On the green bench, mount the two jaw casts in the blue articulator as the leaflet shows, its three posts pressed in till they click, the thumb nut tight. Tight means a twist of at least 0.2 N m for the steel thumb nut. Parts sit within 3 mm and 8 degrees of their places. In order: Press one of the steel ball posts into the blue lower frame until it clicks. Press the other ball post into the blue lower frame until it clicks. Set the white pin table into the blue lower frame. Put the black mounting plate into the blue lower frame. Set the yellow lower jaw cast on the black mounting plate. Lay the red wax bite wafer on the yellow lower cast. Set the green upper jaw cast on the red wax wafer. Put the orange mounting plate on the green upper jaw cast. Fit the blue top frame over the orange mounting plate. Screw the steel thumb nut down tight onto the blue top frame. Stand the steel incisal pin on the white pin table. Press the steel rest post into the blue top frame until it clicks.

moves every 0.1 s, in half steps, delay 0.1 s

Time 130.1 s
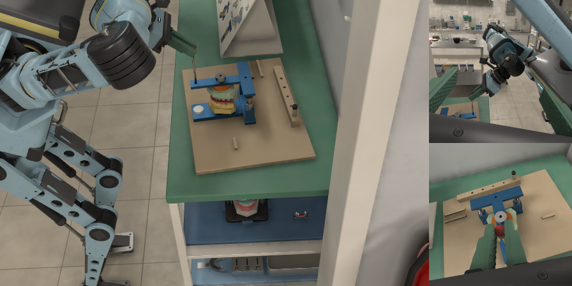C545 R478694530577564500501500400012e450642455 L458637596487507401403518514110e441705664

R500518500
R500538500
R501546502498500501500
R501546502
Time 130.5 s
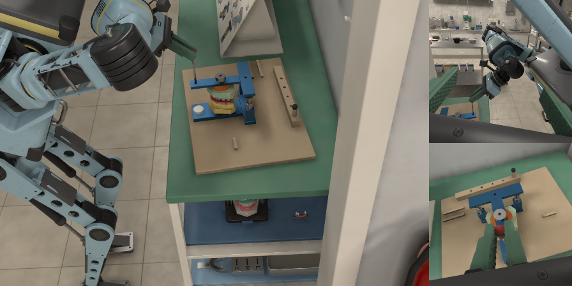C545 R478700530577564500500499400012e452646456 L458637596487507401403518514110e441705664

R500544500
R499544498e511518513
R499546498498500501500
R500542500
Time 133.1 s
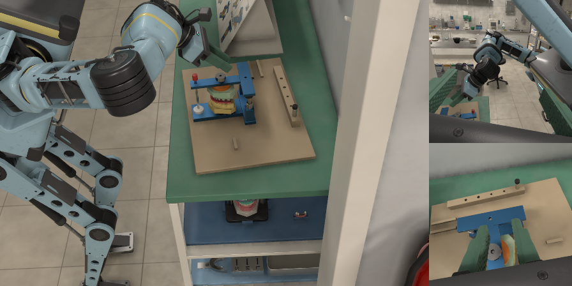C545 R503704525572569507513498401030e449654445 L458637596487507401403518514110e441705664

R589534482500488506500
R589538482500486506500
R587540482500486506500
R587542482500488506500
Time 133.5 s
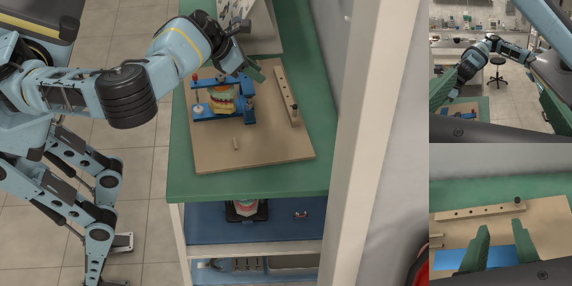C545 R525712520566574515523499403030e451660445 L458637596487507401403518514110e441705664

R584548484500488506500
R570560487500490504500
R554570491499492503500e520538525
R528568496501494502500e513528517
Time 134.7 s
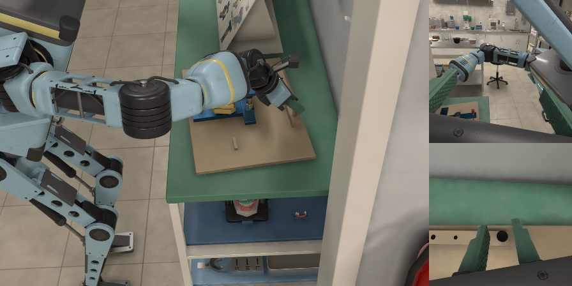C545 R542732517561577520531500405030e457672451 L458637596487507401403518515110e441705664

R500512500
R500508500
R500504500
R500502500
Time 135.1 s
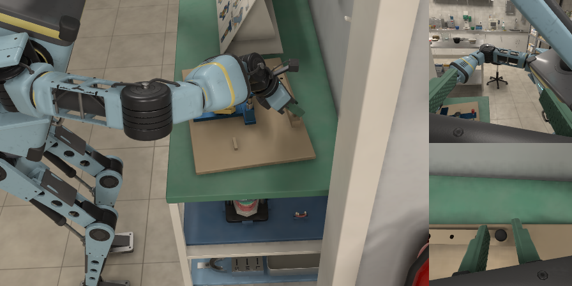C545 R542734517561577520531500405030e457673451 L458637596487507401403518515110e441705664

R500500500500500500470
R500500500
hold
hold
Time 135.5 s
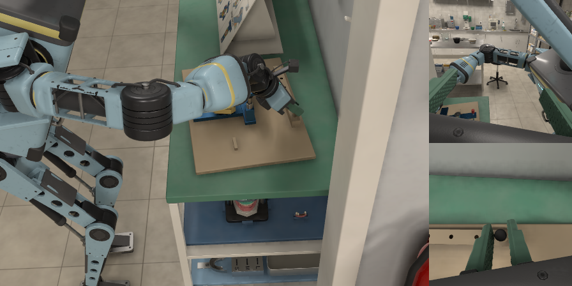C545 R542734517561577520531500405012e457673451 L458637596487507401403518515110e441705664

hold
hold
R500488500
R498474501
R489452506
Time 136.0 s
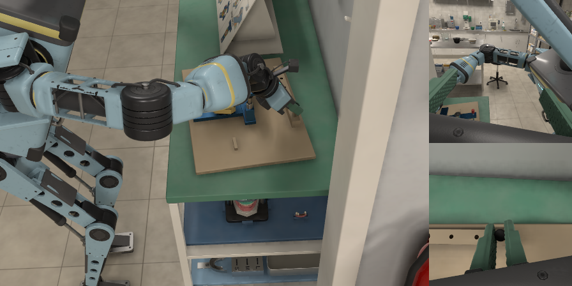C545 R542732517561576520531500405012e457672450 L458637596487507401403518515110e441705664

R477436513
R459428522
R444434532500498500500
R433446538e488460496
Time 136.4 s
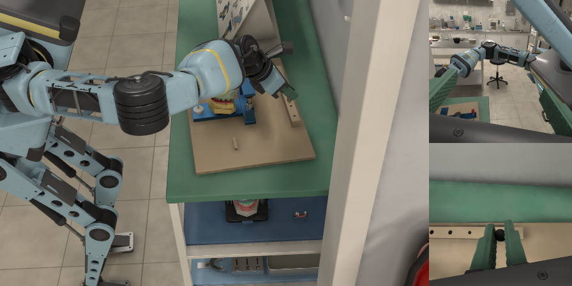C545 R533718522562576520532500405012e454664448 L458637596487507401403518515110e441705664

R427454540e489458498
R424464541
R425474541500498500500
R440490535
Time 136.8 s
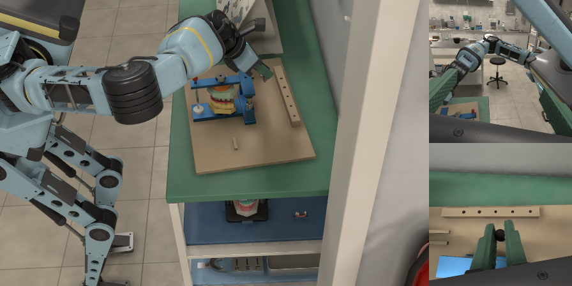C545 R519710529562576520532500405012e452657448 L458637596487507401403518515110e441705664

R460506524
R479508512
hold
hold
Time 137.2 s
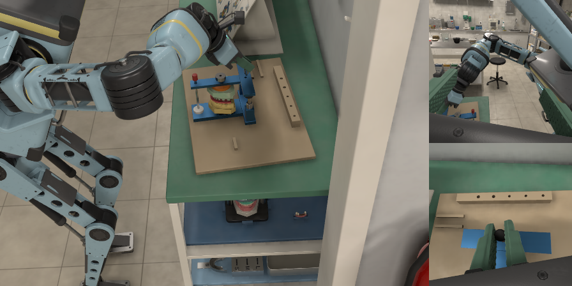C545 R511710534562576521533499405012e453657449 L458637596487507401403518515110e441705664

hold
R498504501499500503500
R498508501
R500510500
R500510500
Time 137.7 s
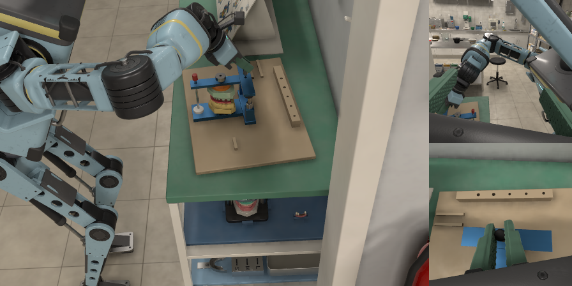C545 R511711534561577520533499405012e453657449 L458637596487507401403518515110e441705664

R500510500
R500508500
R500508500
R500506500
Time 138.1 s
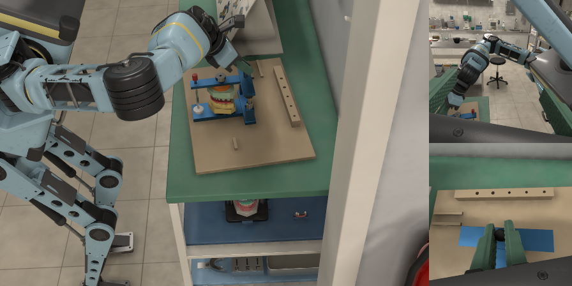C545 R511713534561577521533499405012e454658449 L458637596487507401403518514110e441705664

hold
hold
R500510500
R500516500
R500522500
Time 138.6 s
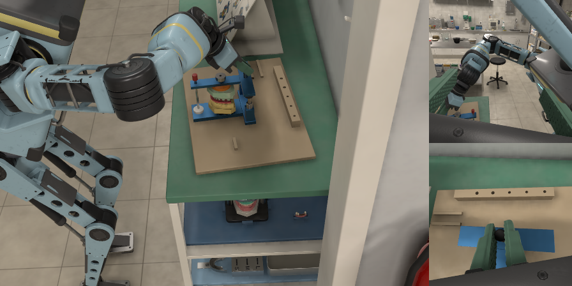C545 R511713534561576521533499405012e454658449 L458637596487507401403518515110e441705664

R500528500
R500528500
hold
hold
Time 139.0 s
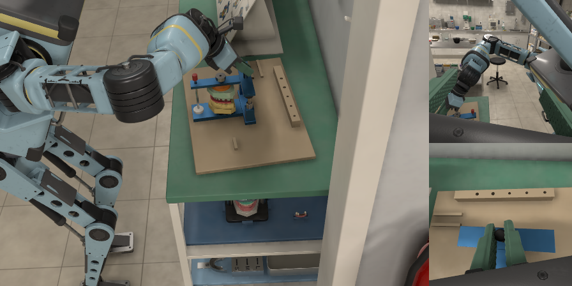C545 R511714534562575521533499405012e454659449 L458637596487507401403518515110e441705664

R500508500
R502494499
R502490499
R500492500
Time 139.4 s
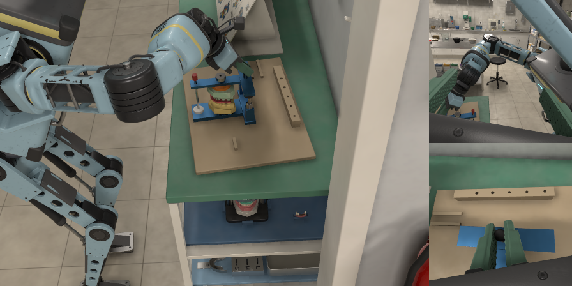C545 R511714534560577521533500406012e454658449 L458638596487507401403518514110e441705664

hold
hold
hold
hold
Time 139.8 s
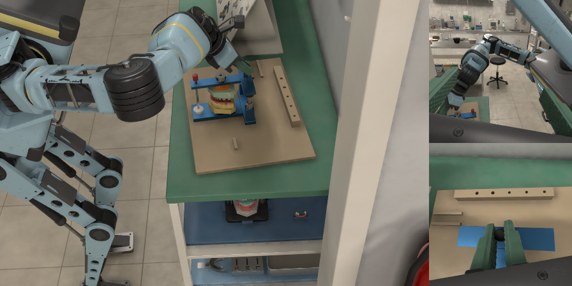C545 R511713534561577521533499405012e454658449 L458637596487507401403518515110e441705664

hold
R499502498
R499506496
hold
R499502498499500503511
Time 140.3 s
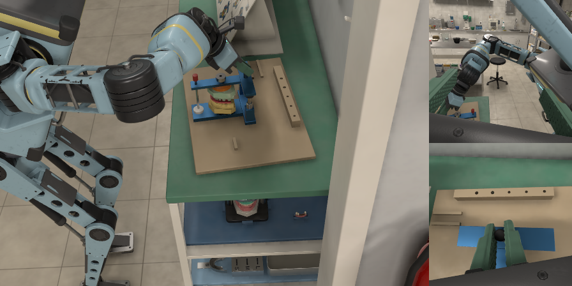C545 R511714533561577521533500406012e453659449 L458637597487507401403518514110e441705664

hold
hold
hold
hold
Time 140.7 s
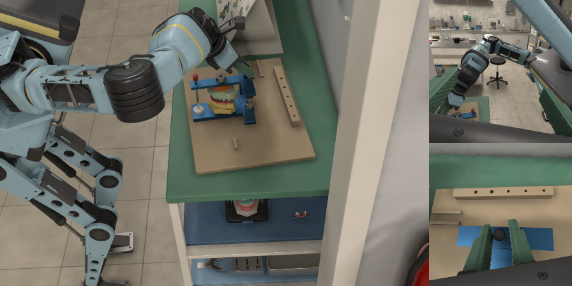C545 R511714533560577520533500405023e453659449 L458637596487507401403518515110e441705664

hold
R500490500e496486501
R498474501
R495452498501500497500
R492434495
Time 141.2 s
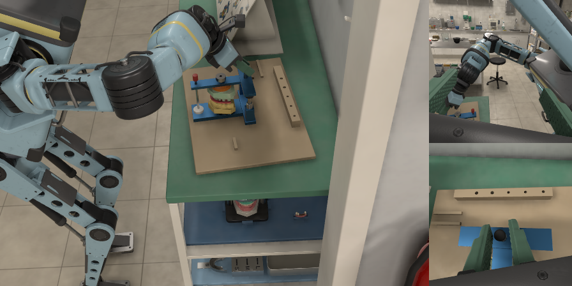C545 R511708533561577521533499406023e452655449 L458637597487507401403518515110e442705664

R480426486501500497500
R467422480502500495537
R451430471503500490500
R438444465504500488500e453476449
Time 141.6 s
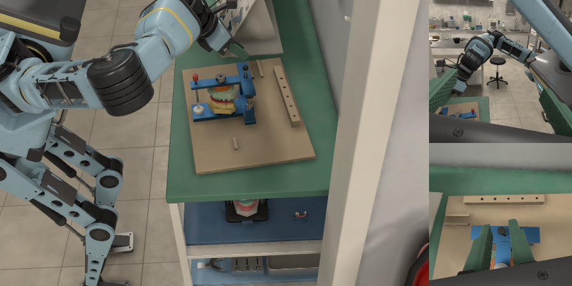C545 R503692529564574522533499406043e445649442 L458637597487507401403518514110e442705664

R432460461504498488500
R430474460505498490500
R442494466504500492500
R457502477502500493500
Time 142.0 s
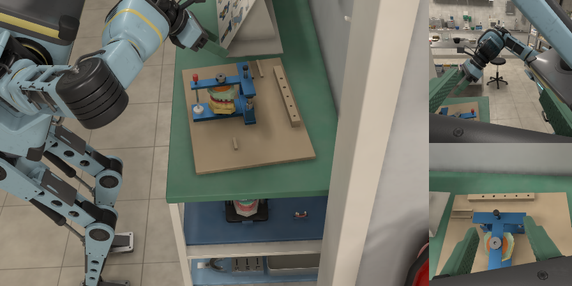C545 R489686521570567525534500406060e435648431 L458637596487507401403518514110e441705664

R479504489500500496500
hold
hold
hold
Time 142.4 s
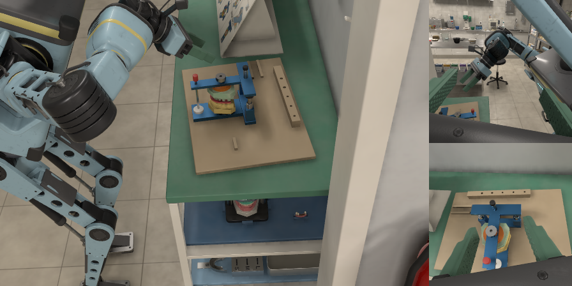C545 R487687519571565525533499406060e434649429 L458637596487507401403518514110e441705664

hold
hold
hold
hold
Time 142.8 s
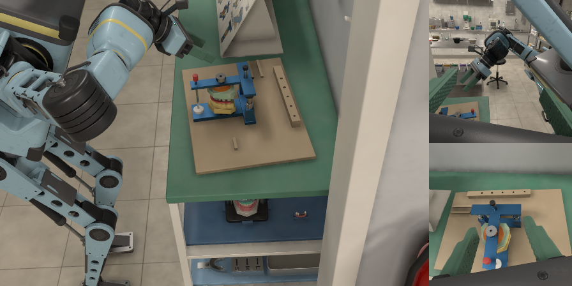C545 R487687519571566525534499406060e434649429 L458637596487507401403518515110e441705664

hold
hold
hold
hold
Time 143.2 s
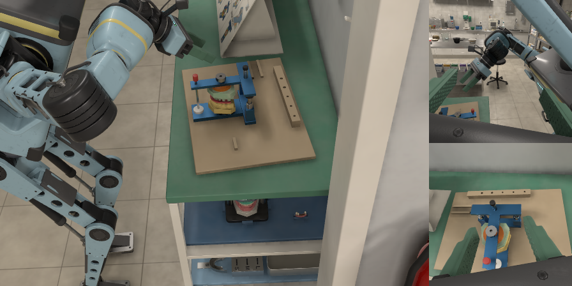C545 R487687519571566525534499406060e434649429 L458637596487507401403518514110e441705664

done
